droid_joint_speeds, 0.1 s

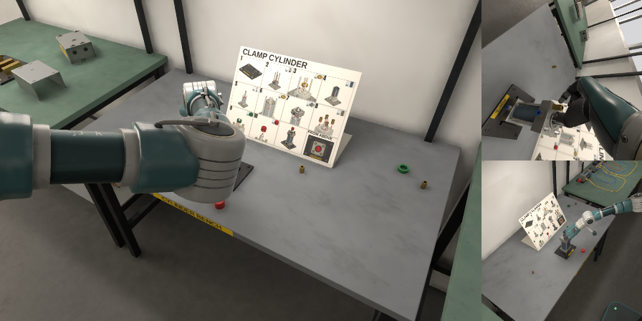R joints 61 35 -84 77 73 -28 -50, 660 -64 193, 51 -9 -85, 17 99 -1, 9, tips 15 30 125, 16 64 125, 6 43 73, -10 41 64, -22 40 57. Torso joints 899. Base. Camera 56 -583 771, 61 42 -67, 52 -85 -6

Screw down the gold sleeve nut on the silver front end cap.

[-0.19, -0.17, 0.56, -0.61, 1.55, -0.83, -2.51, 0.91, 0.000, 0.000, 0.000, 0.000, 0.000, 0.000, 0.000, 0.000, 0.000, 0.000, -0.001, 0.015, -0.001, 0.000, 0.017, 0.000, 0.000, 0.000, 0.00]
